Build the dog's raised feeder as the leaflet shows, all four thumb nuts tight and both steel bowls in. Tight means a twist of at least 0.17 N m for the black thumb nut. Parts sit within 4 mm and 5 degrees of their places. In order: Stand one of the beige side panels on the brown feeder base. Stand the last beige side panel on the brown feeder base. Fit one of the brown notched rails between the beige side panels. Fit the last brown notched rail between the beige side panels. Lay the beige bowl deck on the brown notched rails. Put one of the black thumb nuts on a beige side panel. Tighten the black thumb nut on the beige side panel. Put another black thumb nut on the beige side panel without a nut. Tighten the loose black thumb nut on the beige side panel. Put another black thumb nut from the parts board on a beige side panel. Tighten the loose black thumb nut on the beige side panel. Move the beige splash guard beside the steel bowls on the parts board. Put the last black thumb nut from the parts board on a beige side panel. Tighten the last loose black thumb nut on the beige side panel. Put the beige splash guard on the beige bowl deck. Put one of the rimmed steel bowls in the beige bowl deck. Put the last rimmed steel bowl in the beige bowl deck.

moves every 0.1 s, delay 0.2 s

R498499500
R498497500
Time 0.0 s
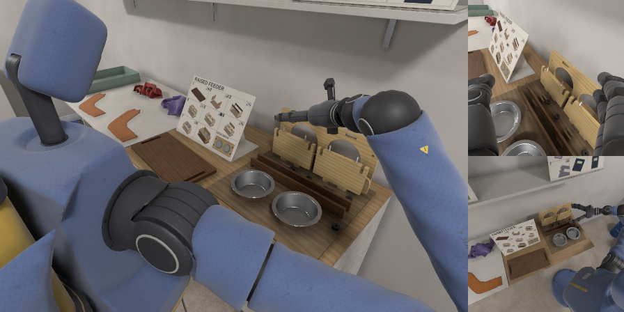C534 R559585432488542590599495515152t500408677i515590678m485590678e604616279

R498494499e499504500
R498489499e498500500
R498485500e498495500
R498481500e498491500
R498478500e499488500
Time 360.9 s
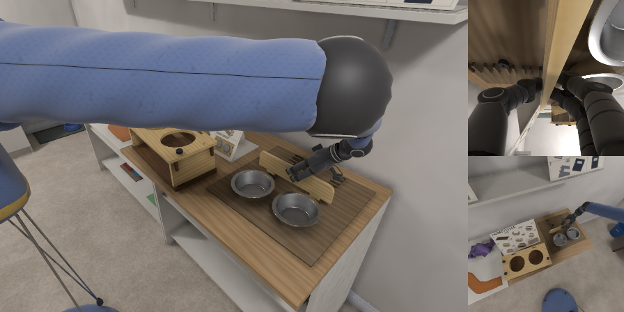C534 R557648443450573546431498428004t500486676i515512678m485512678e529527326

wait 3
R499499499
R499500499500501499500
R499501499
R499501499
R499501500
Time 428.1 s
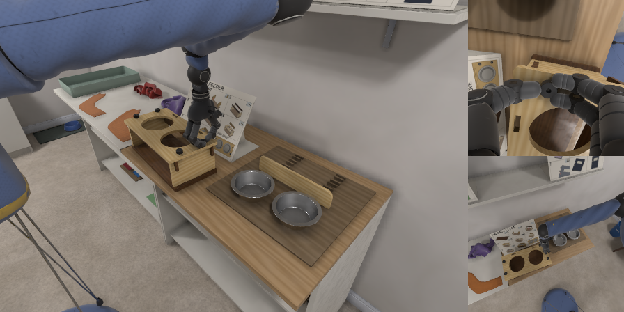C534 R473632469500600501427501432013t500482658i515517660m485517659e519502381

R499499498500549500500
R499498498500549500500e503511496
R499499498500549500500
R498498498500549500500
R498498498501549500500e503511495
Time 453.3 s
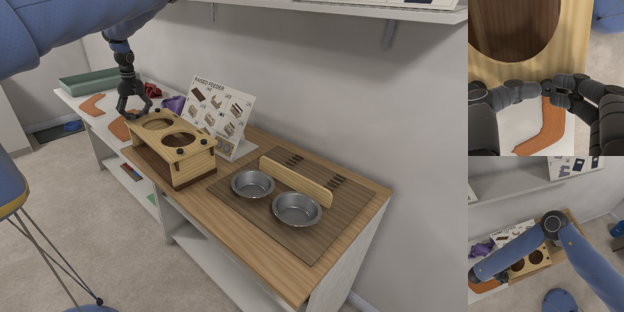C534 R391632525499600500418499443012t500482657i515518660m485516660e458499452

R499499499500521500500e502507500
R499499500500513500500
hold
hold
R499499501501512499500m500484492
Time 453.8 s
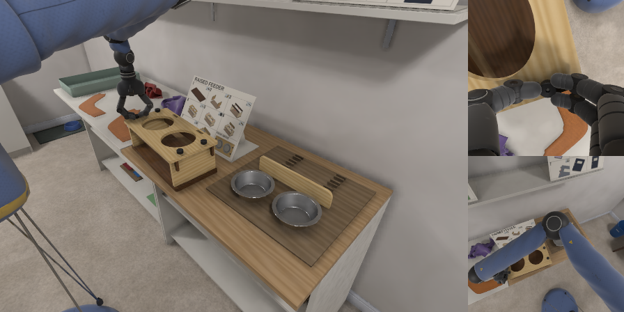C534 R392632524499600500404499473012t500482657i515515660m485518661e460502451

R499499500500523499500
R499499500500525499500
R499499501500521499500
R499499501500513499500t500513494i500490494m500482491
hold
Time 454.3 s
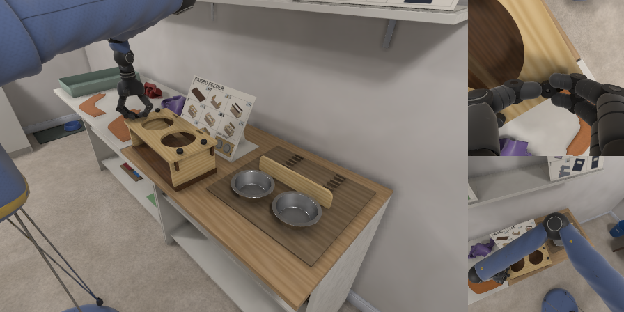C534 R392632524500600500400500500011t500483657i515514660m485518661e462506451

hold
R498499501501512500500
R498499501501523500500e500500500
R499499501500525500500e495492502
R499499501500521500500
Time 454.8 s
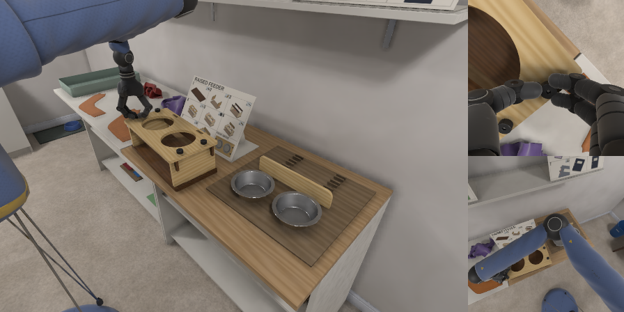C534 R392632524500600500402500518009t500483657i515512659m485518661e462508451

R499498501500514500500i500494496m500481490
hold
hold
Rt500509496i500496498m500485493
Rt500503499i500499500m500494498
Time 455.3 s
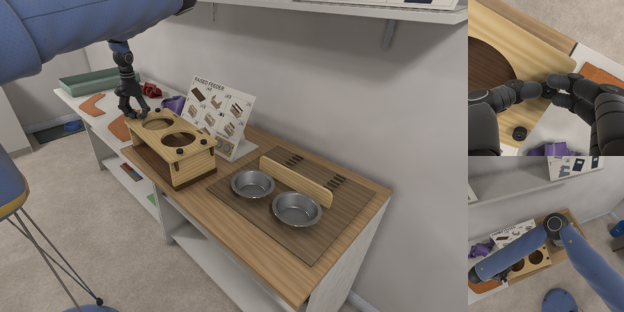C534 R392632524500600500409500541009t500483657i515510658m485519661e462506451

Rt500499500i500501500m500501500
R499499501t500498500i500502500m500501500
Rt500497499i500503499m500502499
Rt500496500i500505499m500503499
Rt500490501i500514500m500507499
Rt500494501i500517501m500507499
Ri500516502m500502500
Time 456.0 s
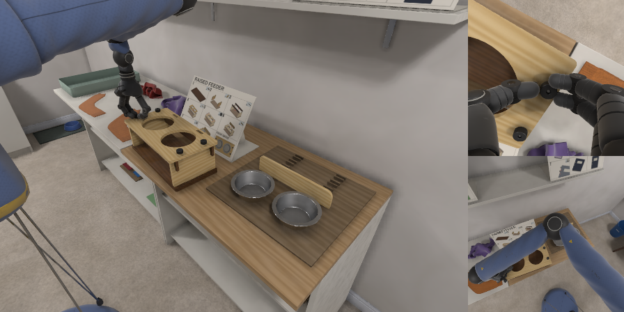C534 R392632524500600500409500542017t500478657i515514658m485523661e462506451

Ri500506501m500499500
Ri500499501
Ri500496500
hold
hold
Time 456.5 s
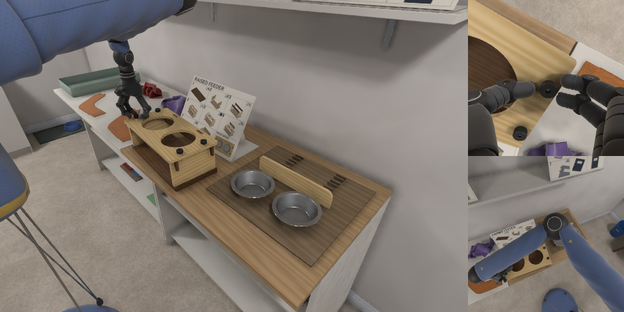C534 R392632524500600500409500542031t500473658i515528660m485526660e462506451

R499490500t500497500i500502500m500503500
R499481500
R499473500e500483497
R498472499e499482497
R498475500
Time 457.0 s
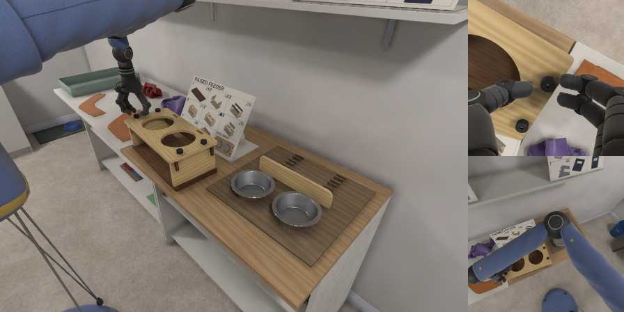C534 R392627524500600500409500542034t500471658i515528660m485528660e462504451

R498482500
R499490500
hold
R499499499
hold
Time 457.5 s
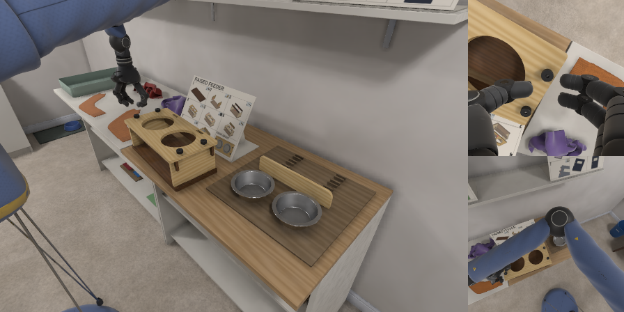C534 R392618524500600500409500542036t500470658i515528660m485529660e462497449

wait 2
Rt500497503i500503502m500502502
R499499500t500485513i500516512m500515512
Rt500464520i500538519m500538519
Rt500453516i500548516m500548516
Rt500455506i500541507m500541507
Rm500523500
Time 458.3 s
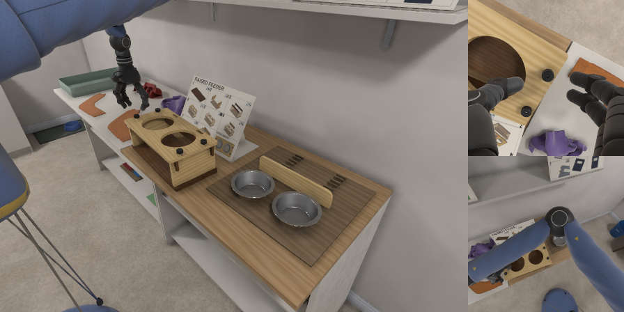C534 R392618524500600500409500542085t500446676i515554677m485554677e462497449

Rt500486497i500513498m500513498
Rm500507498
hold
R505498496500498501500t500508499i500492499m500492499
R517496490501495503500t500512500i500489500m500489500
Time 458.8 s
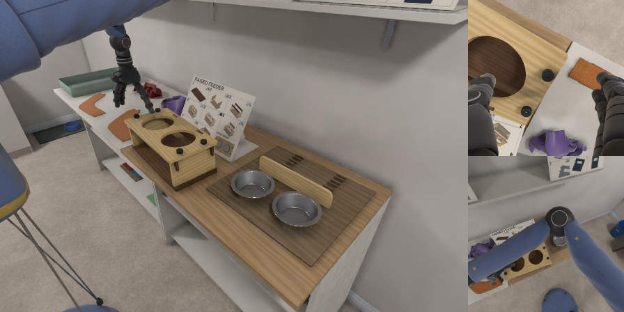C534 R392618524500600500409500542152t500409677i515589678m485589679e462497449

R532494483502492505500t500512500i500489500m500489500
R546492476502489506500t500510500i500489500m500489500e551497460
R554493472503488507500t500507500i500489500m500489500e556497451
R557494470504487508500t500506500i500489500m500489500e558500444
R557496469504487508500t500505500i500489500m500489500e555503441
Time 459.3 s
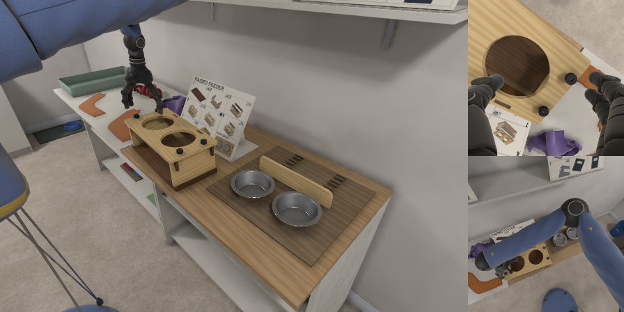C534 R407616516493600502405493529128t500424677i515574679m485574679e477496438

R557496470504488507500t500506500i500489500m500489500e549504441
R557498470504489506500t500507500i500489500m500489500e544505440
R557499470505489505500t500508500i500489500m500489500e540507439
R557501470506489505500t500509500i500489500m500489500e536510439
R556502470506490505500t500509500i500489500m500489500e532509439
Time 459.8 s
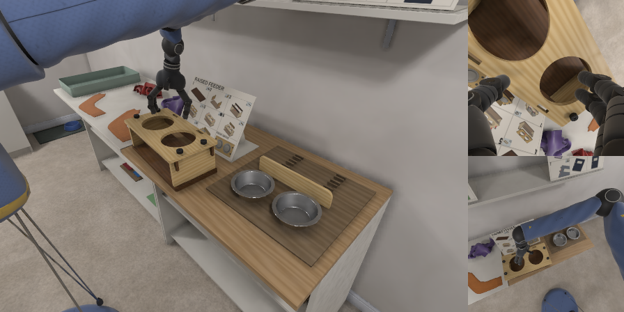C534 R438615500479598508402479506102t500433677i515557678m485558678e505496407

R557502470507490505500t500509500i500488500m500488500e527509440
R557502470507490504500t500509500i500488500m500488500e523509441
R557504469507491503500t500509500i500488500m500488500e519511444
R556504470508491503500t500511500i500487500m500487500e516510445
R556504470508491503500t500511500i500494500m500494500e513509447
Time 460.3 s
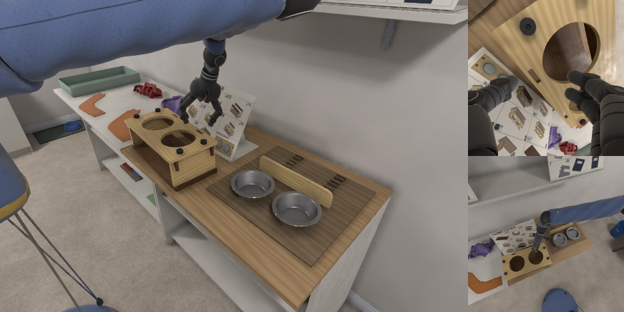C534 R469616485469594515406471484071t500447677i515540679m485541679e521499374

R557504470508491502500t500512500i500494500m500494500e510509451
R556505470509491502500t500512500m500496500e508510453
R557504470510491501500t500505499i500498499m500498499e506510455
R556505469510492501500t500507498i500493498m500493498e504510459
R557505470510492500500t500504500i500499500m500499500e502509466
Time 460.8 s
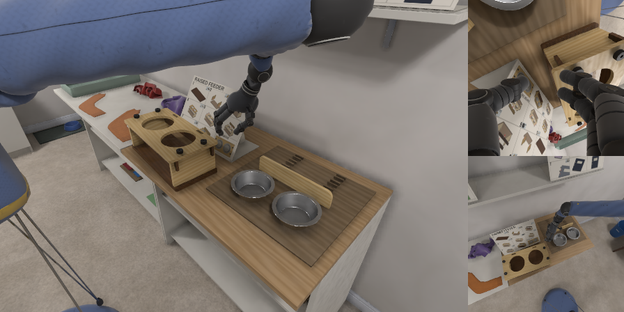C534 R499619469461589523411471464044t500464677i515530679m485530678e527504346

R557505470510492500500t500506499i500496499m500496499e502509468
R557505470511492499500t500513497i500491498m500491498e501511472
R556505469511492499500t500501500i500499500m500499500e501516474
R556505470512492498500t500498501i500504501m500504501e501519477
R556505470513493498500e500516481
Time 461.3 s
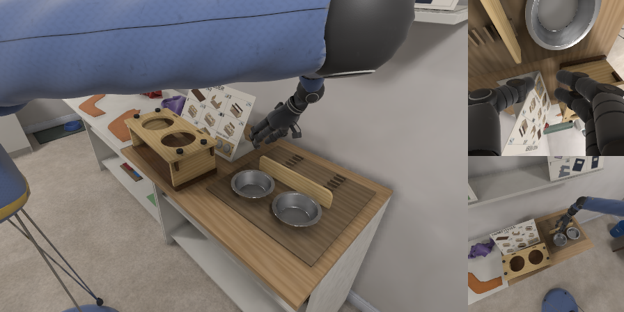C534 R530622453456583534419479446025t500474675i515522676m485522676e529508326

R556504469514493497500e499510486
R548512475513493496500
R535526484510494496500
R518535494507496498500
R503530502
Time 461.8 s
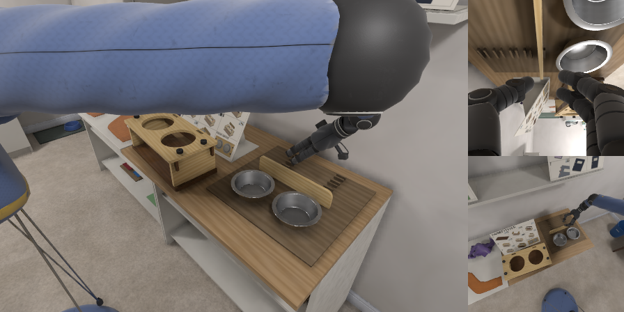C534 R559627439454576546427497432035t500470676i515528678m485528678e528514316

R495519504501501499500
R494507503
hold
hold
hold
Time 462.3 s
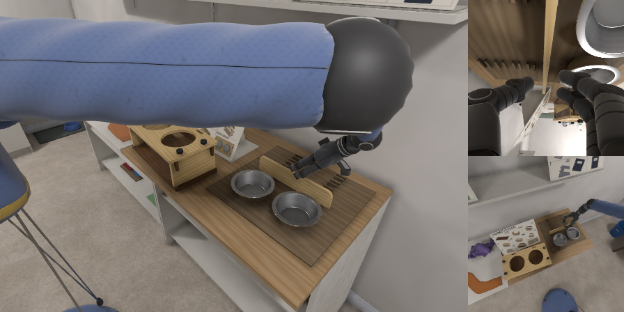C534 R561639439454574549428500431035t500470676i515528678m485528678e529521319

hold
hold
hold
hold
R498497500
hold
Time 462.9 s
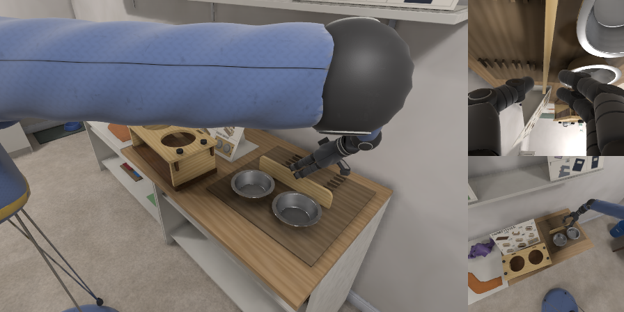C534 R561639439454574549428501431035t500470676i515528678m485528678e529522319

hold
hold
R496508502
R494518505
R492525507
R492525507
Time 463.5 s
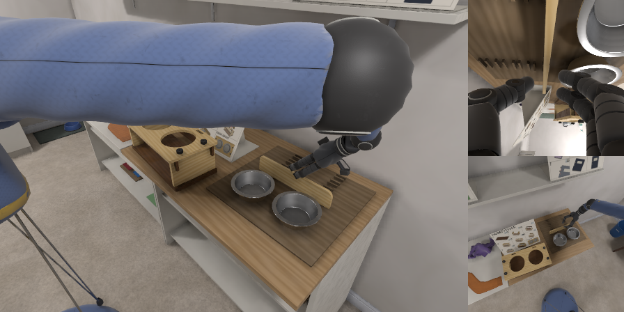C534 R560640440454574549428501431035t500470676i515528678m485528678e529522320

R493522505
R494516504500500499500
R496507503
hold
hold
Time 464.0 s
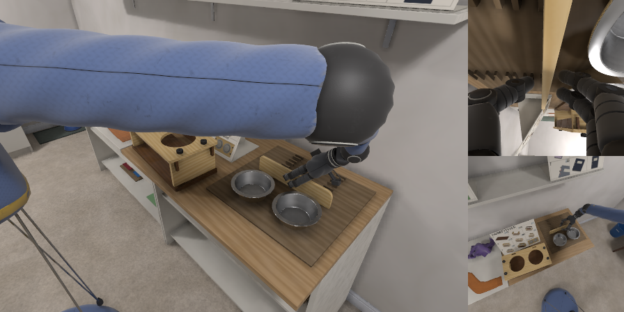C534 R558652443454574548428500430036t500470676i515528678m485528678e529529325

Rt500503500i500496500m500496500
Rt500504500
Rt500504500i500496500m500496500
Rt500504500i500496500m500496500
Rt500504500i500496500m500496500
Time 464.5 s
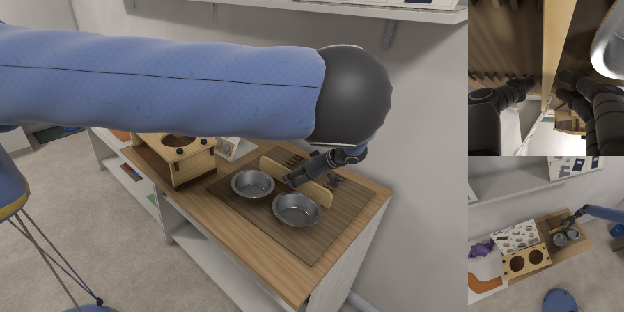C534 R557653443454574548428501430031t500472676i515526678m485526678e529529325

Rt500504500i500496500m500496500
Rt500504500i500496500m500496500
Rt500504500i500496500m500496500
Rt500504500i500496500m500496500
Rt500504500i500496500m500496500
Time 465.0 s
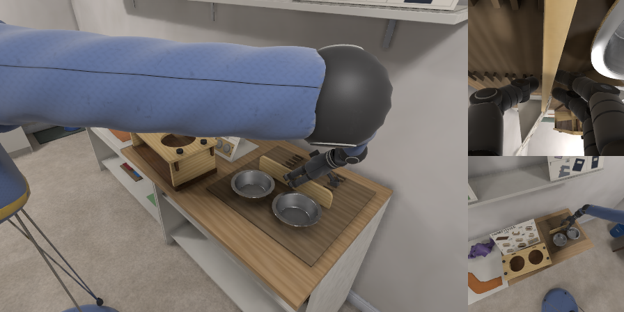C534 R557653443454574548428501430020t500478676i515520678m485520678e529529325

Rt500504500i500496500m500496500
Rt500504500i500496500m500496500
Rt500504500i500496500m500496500
Rt500499500i500500501m500495500
Rt500508497i500494498m500494498
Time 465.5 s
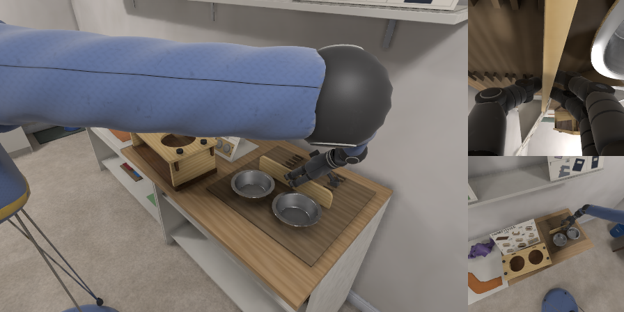C534 R557653443454574548428501430008t500484676i515514678m485514678e529529325

Rt500517492i500487494m500488494
Rt500525487i500482491m500483491
Rt500523488
Ri500482492m500482492
Rt500523489
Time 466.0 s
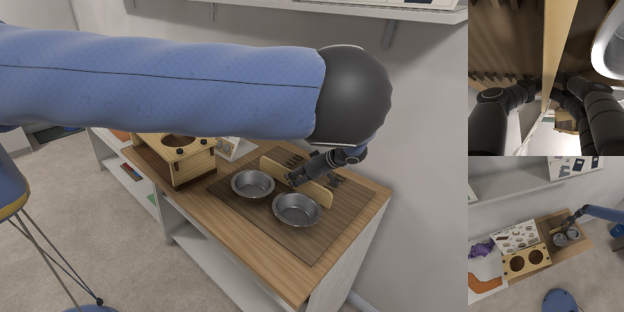C534 R557653443454574548428501430004t500486676i515512677m485512677e529529325

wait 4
R499497499
hold
hold
hold
R498494500
R498489500
R498483500
R499478499
R499471499
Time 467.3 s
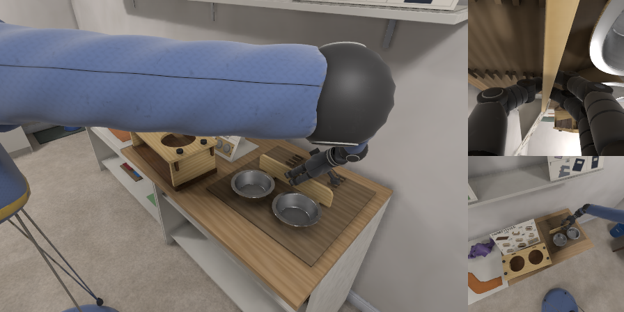C534 R557651443454574548428501430004t500486676i515512677m485512677e529528324

R499467499e501484498
R498470500e501487499
R498477500e499492502
R498487500
hold
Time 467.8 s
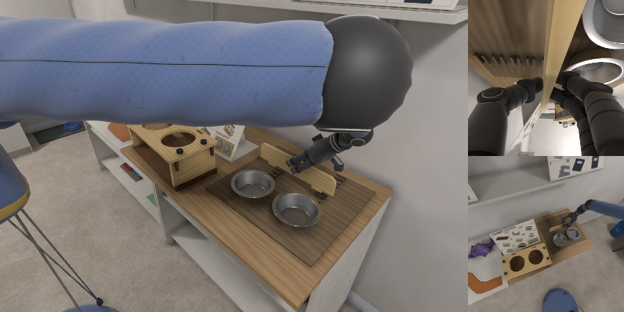C534 R557637443454575549428501431004t500486676i515513678m485512677e529521320

hold
hold
hold
R488494507500500501500
R477491515499500502500
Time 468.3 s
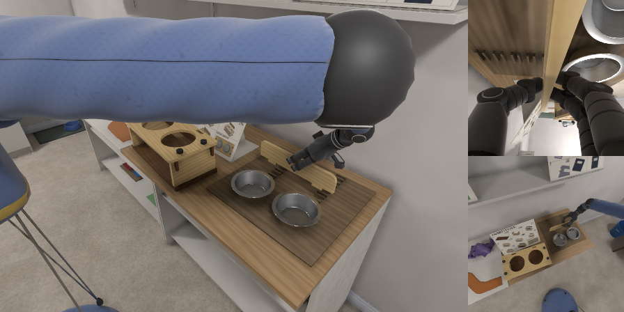C534 R557635443454574548428501430004t500486676i515513678m485512677e529520319

R464488523499500502500
R456486528498501503500
R451484531498501503500
R450483532498501503500e500499515
R450483533498500504500e502498519
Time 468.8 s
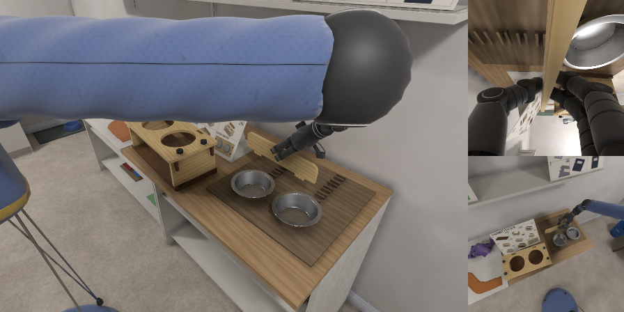C534 R541631454452574547427496431004t500486676i515513678m485512677e529520321

R450483533498500504500e502498521
R449484533498501504500
R449482533498501503500
R449484532498500503500i500483493
R450483533498500503500e500500528
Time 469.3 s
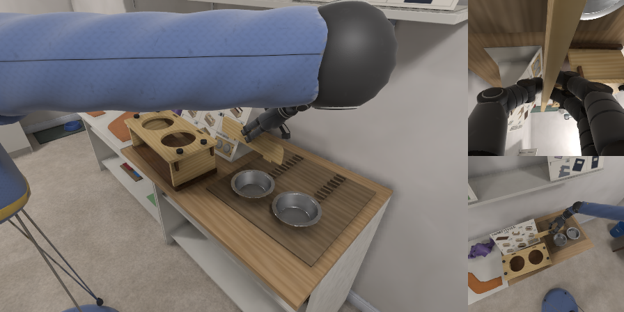C534 R515623471448573545427489433004t500486676i515513678m485512677e529519329

R450483533497501504500e500499530
R449483533497501503500e498499532
R449483533497501503500e498499533
R449483533498500503500e497501534
R450483533498500503500e495501536
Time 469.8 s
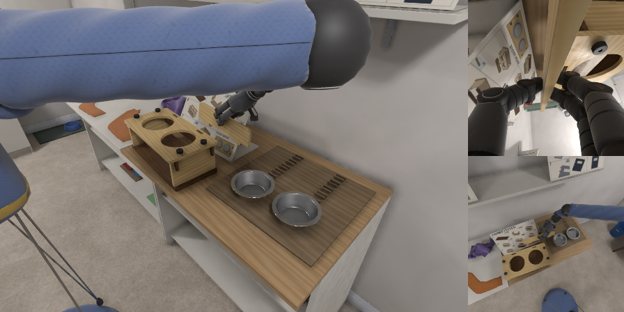C534 R489616489444572541427481434004t500486676i515513678m485513677e529518344

R450485532497500503500e494502538
R450484532497501503500e491501539
R453486530497501502500e492500537
R462496524498501502500e492504531
R473507517e493510523
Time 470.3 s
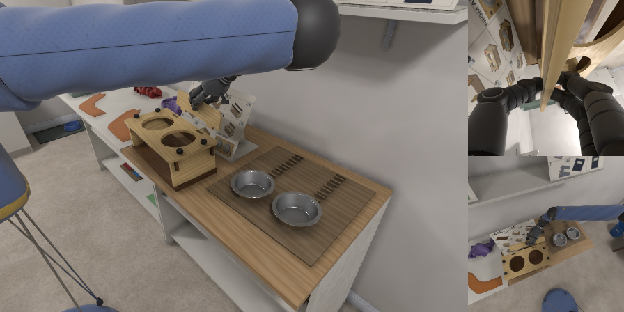C534 R463608507441571538428474436004t500486676i515513678m485513677e526517363

R485516508500500501500
R494518502
R498511499
R499504499
R499498500
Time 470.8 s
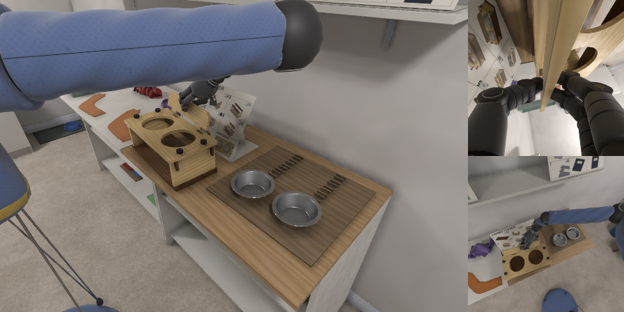C534 R453614513440571537428471437004t500486676i515513678m485513677e523521374

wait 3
Rt500522489m500481491
hold
hold
R499499499
hold
hold
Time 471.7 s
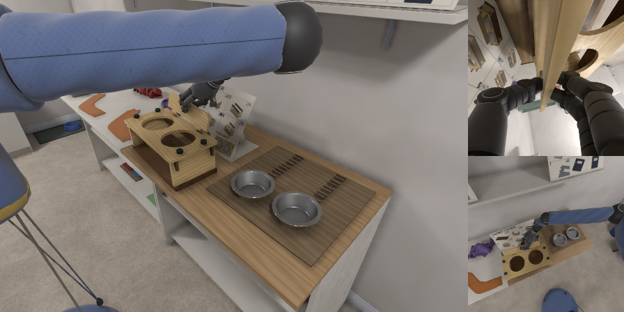C534 R453614513440571537428472437004t500486676i515513678m485512677e523522374

hold
R498501501
R498504501499499499500
R498505501499498499500
R499503501
R499502500
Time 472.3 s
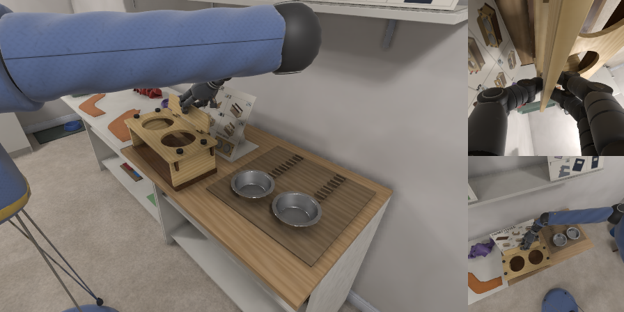C534 R453616513440571536429472436004t500486676i515513678m485512677e523522375

R498502499
R498502499
R499501500
R500500501
R499499501500500499500
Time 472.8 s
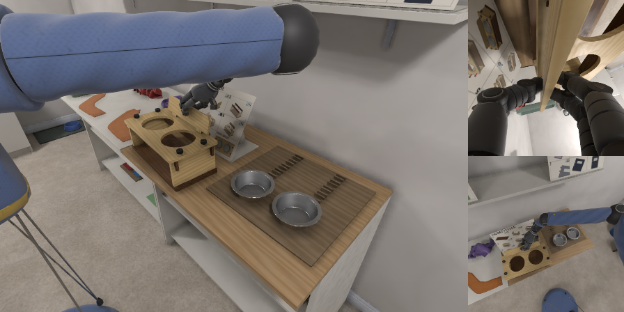C534 R453618513440571535429472436004t500486676i515513678m485512677e523523376

R497498499503500496500
R495497497505500494500
R494497495507500492500
R493498495508500490500
R493498495508500490500
